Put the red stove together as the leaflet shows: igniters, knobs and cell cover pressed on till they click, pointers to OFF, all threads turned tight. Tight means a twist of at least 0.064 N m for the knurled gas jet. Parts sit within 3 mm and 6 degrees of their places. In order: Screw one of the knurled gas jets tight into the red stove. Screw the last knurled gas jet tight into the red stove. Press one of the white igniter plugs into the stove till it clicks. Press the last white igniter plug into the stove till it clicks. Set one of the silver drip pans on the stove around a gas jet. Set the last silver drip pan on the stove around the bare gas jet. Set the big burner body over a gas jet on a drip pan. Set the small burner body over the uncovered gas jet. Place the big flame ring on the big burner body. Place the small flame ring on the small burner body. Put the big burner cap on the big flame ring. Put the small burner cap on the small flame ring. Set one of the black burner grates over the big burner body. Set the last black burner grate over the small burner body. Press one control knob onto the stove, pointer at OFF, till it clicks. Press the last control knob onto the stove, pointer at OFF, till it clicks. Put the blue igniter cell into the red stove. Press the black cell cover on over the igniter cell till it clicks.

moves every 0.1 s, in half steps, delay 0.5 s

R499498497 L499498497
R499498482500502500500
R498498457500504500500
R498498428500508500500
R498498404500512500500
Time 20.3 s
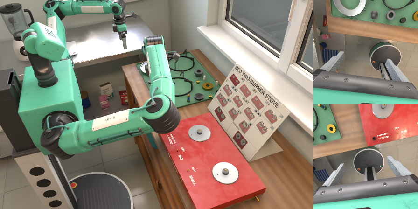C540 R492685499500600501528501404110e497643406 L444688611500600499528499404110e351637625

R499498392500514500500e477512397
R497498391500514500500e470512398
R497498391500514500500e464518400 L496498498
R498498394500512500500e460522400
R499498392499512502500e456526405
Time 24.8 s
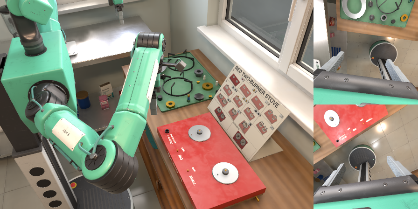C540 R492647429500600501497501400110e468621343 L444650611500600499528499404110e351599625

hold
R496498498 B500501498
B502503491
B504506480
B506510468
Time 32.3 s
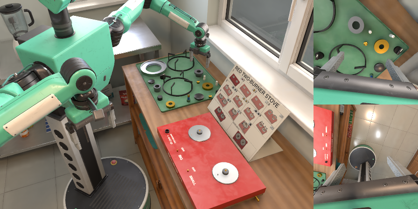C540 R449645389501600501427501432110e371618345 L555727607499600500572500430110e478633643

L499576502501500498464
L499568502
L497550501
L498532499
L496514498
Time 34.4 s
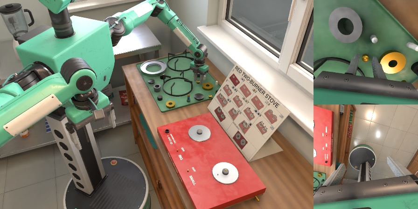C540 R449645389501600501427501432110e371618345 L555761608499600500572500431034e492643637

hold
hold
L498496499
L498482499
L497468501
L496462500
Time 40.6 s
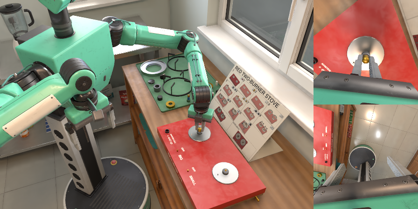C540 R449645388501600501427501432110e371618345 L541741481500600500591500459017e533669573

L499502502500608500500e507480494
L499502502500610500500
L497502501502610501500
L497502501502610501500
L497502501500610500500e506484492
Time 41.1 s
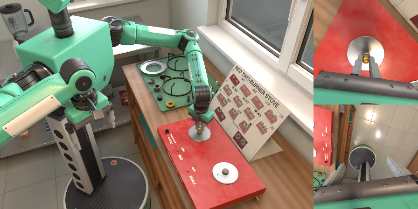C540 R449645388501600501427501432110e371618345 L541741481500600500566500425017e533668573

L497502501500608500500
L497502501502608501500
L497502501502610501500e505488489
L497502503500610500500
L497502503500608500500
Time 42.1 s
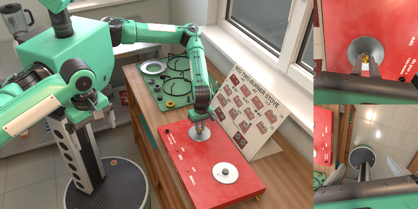C540 R449645388501600501427501432110e371618345 L541741481500600500403500477017e536659571

L498502504500608500500
L498502504502608501500e503488493
L498502504502608501500
L498502504500608500500e503486493
L498502504500608500500
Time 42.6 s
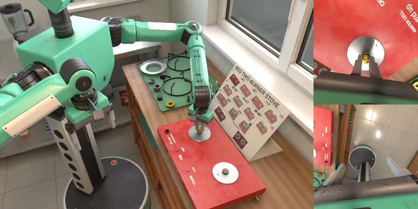C540 R449645388501600501427501432110e371618345 L541741481500600500430500571017e537656569

L498502504502608501500
L498502504502608501500
L499502502500606500500e502492490
L499502502500586500500
L499502502500562500500
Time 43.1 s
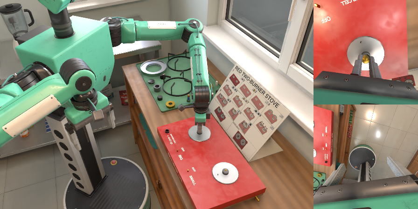C540 R449645388501600501427501432110e371618345 L541741481500600500525500597017e537652569

L499502502500532500500
hold
hold
L499498502
hold
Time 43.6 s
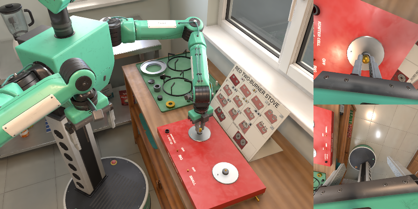C540 R449645388501600501427501432110e371617345 L541741481500600500591500541017e538650568

hold
hold
L499498502500500500510
L499498502500500500508
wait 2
L497500501500498500500
L497500501500466500500
L497502501500426500500
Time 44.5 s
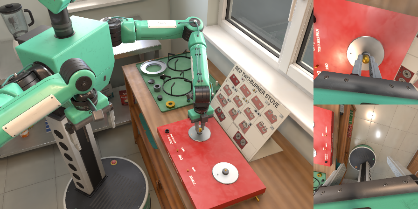C540 R449645388501600501427501432110e371618345 L541741481500600500595500533025e538649568

L497502501500404500500
L499500502501398498500e499508502
L499498502499398497500
L497498501498400499500
L497500501500400500500e499510497
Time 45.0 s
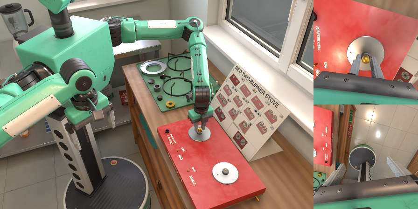C540 R449645388501600501427501432110e371618345 L541741481500600500590500543025e538650568

L499498502500398500500
L499498502500398500500
L499500502500398500500e498512499
L500498500498398499500
L500498500498398499500
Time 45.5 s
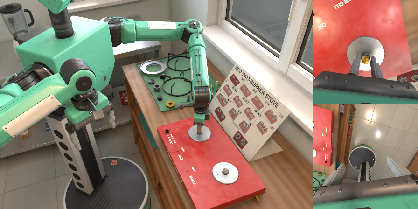C540 R449645388501600501427501432110e371618345 L541742481500600500519500598025e537653569

L499500502500400500500e498512499
L498500504500398500500
L499498502500398500500
L499498502500398500500e497512501
L499498502498400499500
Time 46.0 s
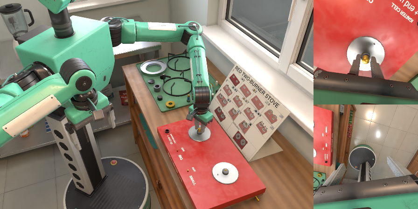C540 R449645388501600501427501432110e371617345 L541742481500600500429500571025e536656570

L499498502498400499500
L499500502500398500500e497514497
L499498502500398500500
L499498502500398500500
L499498502498400499500e497512503
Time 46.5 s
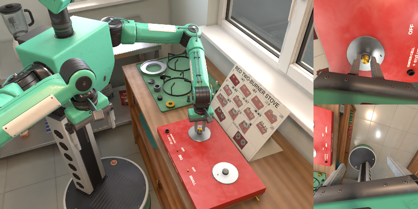C540 R449645388501600501427501432110e371618345 L541742481500600500402500482025e536660571

L499498502498400499500
L499498502500398500500
L497500503500398500500
L497498501498398499500e496514498
L499498502498400499500
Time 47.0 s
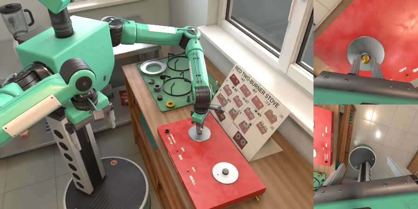C540 R449645388501600501427501432110e371617345 L541742481500600500460500409025e534664572

L499498502500400500500
L498500504500414500500e496512498
L497500501498438499500
L499496502498464499500
L499498502500486500500
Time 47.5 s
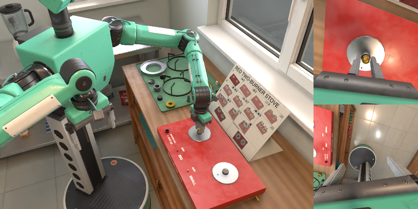C540 R449645388501600501427501432110e371618345 L541742481500600500552500415025e533668573

hold
L497500501500502500474
hold
hold
hold
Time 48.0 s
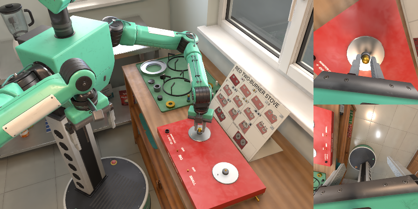C540 R449645388501600501427501432110e371618345 L541742481500600500594500467025e532670573

L499498502500502500500
L499498502500534500500
L499498502500576500500
L499498502500598500500e508482493
L499498502500602500500
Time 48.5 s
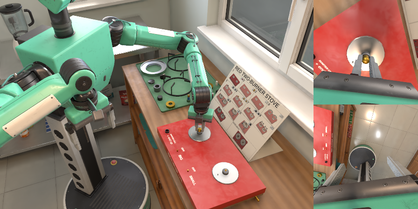C540 R449645388501600501427501432110e371618345 L541742481500600500595500468018e532671573

L499498502501602498500
L499498502503602499500e506484492
L499498502502602501500
L499498502500602500500
L499498502500604500500e506484492
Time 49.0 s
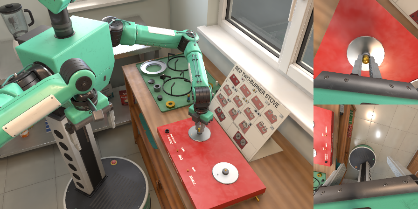C540 R449645388501600501427501432110e371618345 L541742481500600500562500421018e533668573

L499498502502602501500
L499498502502602501500
L499498502500602500500e505486494
L497498501501602498500
L497498501501602498500
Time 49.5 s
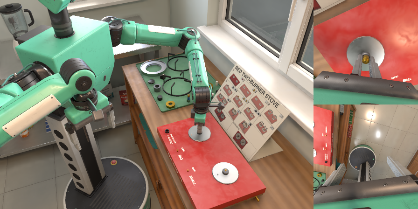C540 R449645388501600501427501432110e371617345 L541742481500600500469500405018e534665572

L497498501500602500500e504486491
L497498501500602500500
L497498501500604500500
L497498501500604500500e504488491
L497498501500602500500
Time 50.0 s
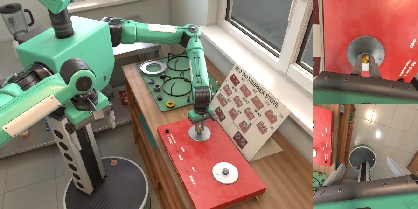C540 R449645388501600501427501432110e371618345 L541742481500600500404500472018e535660571

L497498501500602500500
L497498501502604501500e504488491
L497498503503604499500
L497498503500602500500
L497498503500600500500e502488495
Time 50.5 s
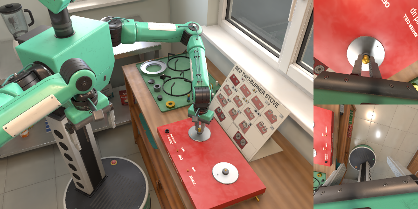C540 R449645388501600501427501432110e371617345 L541742481500600500423500564018e536657570

L497498503500602500500
L497498503502602501500
L497498503502604501500e503490488
L497498503500602500500
L498498504500584500500
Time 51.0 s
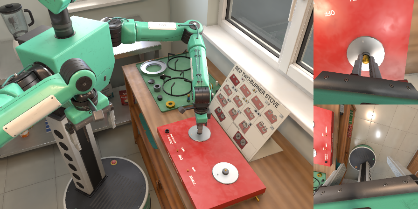C540 R449645388501600501427501432110e371618345 L541742481500600500511500599018e537654569

L498498504502564501500
L498498504502536501500
L497498503500514500500
hold
hold
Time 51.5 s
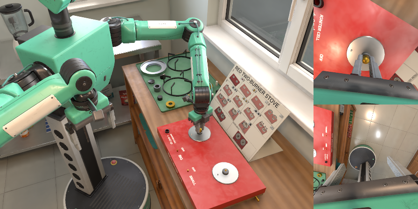C540 R449645388501600501427501432110e371617345 L541742481500600500587500549018e537651568

L497498503500498500510
L497498503500498500508
L499498502
hold
L499500502500496500500
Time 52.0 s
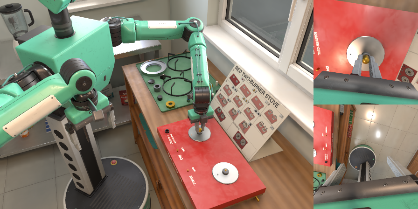C540 R449645388501600501427501432110e371617345 L541742481500600500596500527018e538650568

L499500502500464500500e502498492
L499498502500424500500
L497496501500404500500
L497498501500398500500
L499498502498396499500e498512499
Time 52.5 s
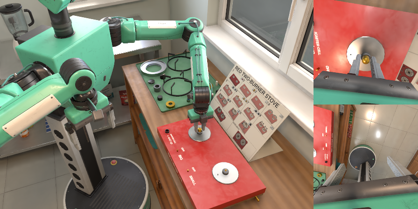C540 R449645388501600501427501432110e371617345 L541742481500600500596500528026e538650568

L499498502499398497500
L497500501500398500500
L497500501500398500500e499510497
L500498500500398500500
L500498500500398500500
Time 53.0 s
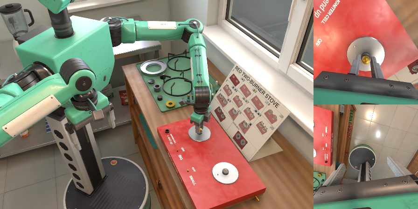C540 R449645388501600501427501432110e371618345 L541742481500600500549500587026e537652568

L499500502500396500500
L499498502498396499500e498512499
L499498502498398499500
L499498502500398500500
L499498502500398500500e498510499
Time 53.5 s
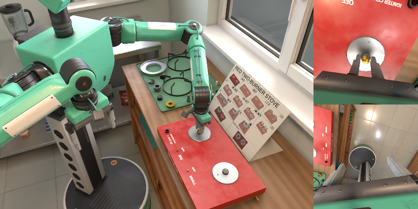C540 R449645388501600501427501432110e371617345 L541742481500600500456500590026e537655569

L499498502500398500500
L499498502500398500500
L499500502500398500500e497514503
L501498503498398499500
L499498502499398497500
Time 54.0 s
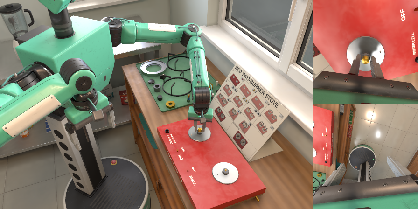C540 R449645388501600501427501432110e371618345 L541742481500600500401500513026e536659570

L498498504500396500500e497512497
L499498502500398500500
L499498502498398499500
L497500501498396499500
L498500504500398500500e496516500
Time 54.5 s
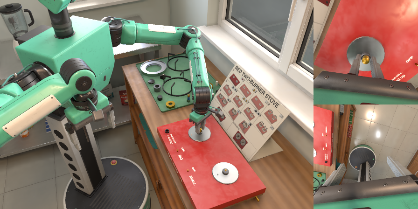C540 R449645388501600501427501432110e371618345 L541742481500600500434500425026e535662571

L499498502500398500500
L497498501498398499500e496514498
L497498501498400499500
L499498502498414499500
L498500504500436500500
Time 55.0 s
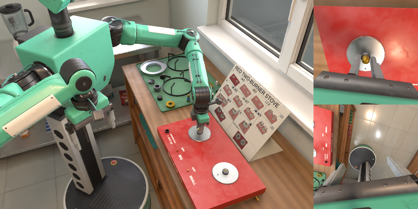C540 R449645388501600501427501432110e371617345 L541742481500600500526500403026e533666572

L499498502500464500500e500502496
L497498501500488500500
hold
L499500502500500500474
hold
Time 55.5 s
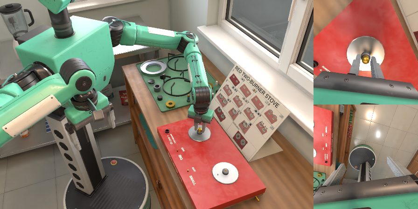C540 R449645388501600501427501432110e371618345 L541742481500600500591500459026e532670573

hold
hold
L499498502500502500500
L499498502500536500500
L499498502500576500500
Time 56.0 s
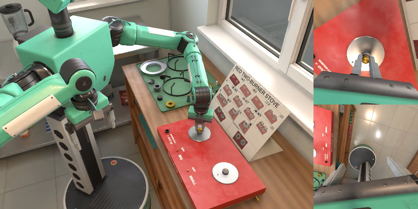C540 R449645388501600501427501432110e371617345 L541742481500600500595500469018e532671573

L499498502500596500500e507482494
L499498502500602500500
L499498502500602500500
L499498502500602500500e506486492
L499498502500602500500
L499498502503602499500
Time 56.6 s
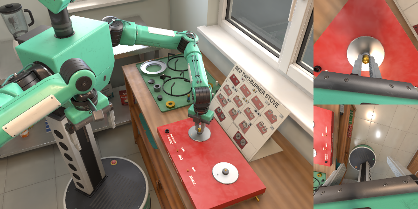C540 R449645388501600501427501432110e371617345 L541742481500600500577500436018e532670573

L499498502503604499500e507482490
L499500502500602500500
L499500502500602500500
L499500502502602501500e506484492
L497500501502602501500
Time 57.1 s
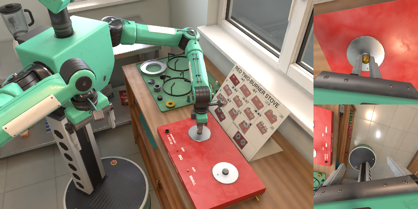C540 R449645388501600501427501432110e371617345 L541742481500600500490500401018e534665572

L497500501500602500500
L497500501500602500500
L497500501500602500500e505486489
L497500501500602500500
L497500501500602500500
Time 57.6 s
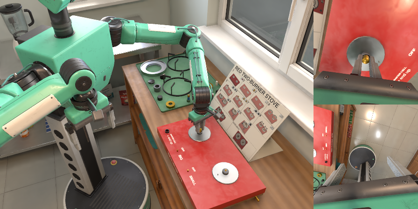C540 R449645388501600501427501432110e371617345 L541742481500600500411500454018e535661571

L497500501500602500500e503488493
L497500501500602500500
L497500501500602500500
L497500503500602500500
L497500503501602498500e504486491
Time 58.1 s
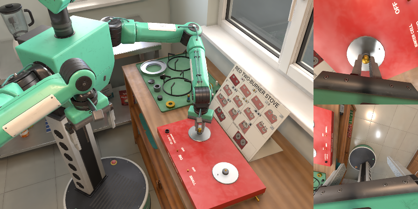C540 R449645388501600501427501432110e371618345 L541742481500600500412500547018e536657570

L497500503503602499500
L497500503502602501500
L497500503502602501500
L497500503500604500500e503488488
L498500504502602501500
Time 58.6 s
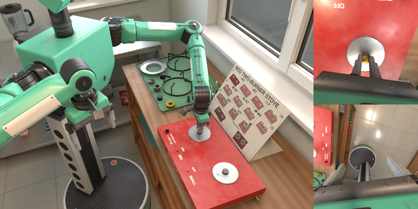C540 R449645388501600501427501432110e371617345 L541742481500600500490501599018e537655569

L498500504502584501500
L498500504500564500500
L497500503500536500500
hold
L497500503500502500500
